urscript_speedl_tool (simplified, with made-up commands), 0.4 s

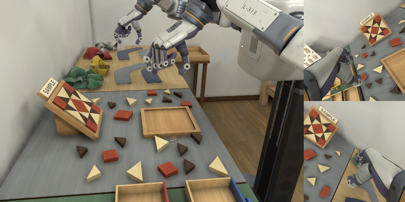R -101 229 1066, 0 100 0, -100 0 -10, 39, tips 15 9 119, 15 82 115, 6 44 74, -10 40 66, -22 39 60. L 39 214 625, 1 100 0, 99 -1 14, 39, tips 15 -8 119, 15 -81 114, 6 -44 74, -10 -40 66, -21 -38 60. Camera 475, 0 43 90, 100 0 0

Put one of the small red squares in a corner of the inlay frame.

right: speedl(in_tool([-0.001, -0.117, 0.238, 0.01, 0.00, -0.02]), a=5)
right: rq_move(176)
right: set_thumb([0.001, 0.011, -0.004])
right: set_index([0.000, -0.007, 0.001])
right: set_middle([0.000, 0.000, 0.000])
right: set_ring([-0.001, 0.001, -0.004])
right: set_little([0.002, -0.001, -0.003])
left: speedl(in_tool([0.001, -0.164, 0.202, 0.01, 0.01, -0.18]), a=5)
left: rq_move(179)
left: set_thumb([0.002, -0.014, -0.007])
left: set_index([0.004, 0.006, -0.001])
left: set_middle([0.000, 0.000, -0.002])
left: set_ring([0.000, -0.002, -0.002])
left: set_little([-0.001, -0.002, -0.002])
